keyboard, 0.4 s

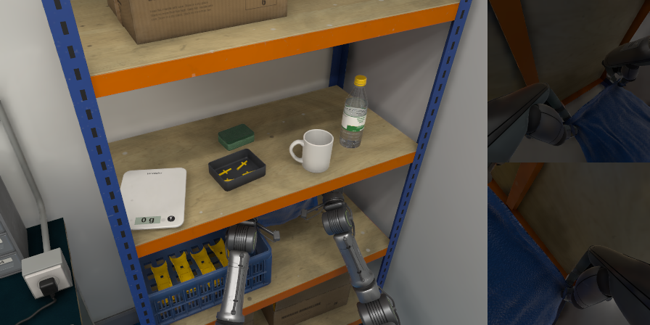R 241 873 1130, 1 24 97, -11 -97 24, 0, tips 17 45 148, 20 62 150, 7 54 75, -12 51 66, -26 50 60. L 39 885 1031, 8 43 90, -20 89 -41, 0, tips 18 -45 149, 20 -62 150, 7 -53 75, -12 -51 66, -26 -50 60. Camera 1682, -1 62 79, 100 2 0

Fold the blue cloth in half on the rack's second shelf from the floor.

-
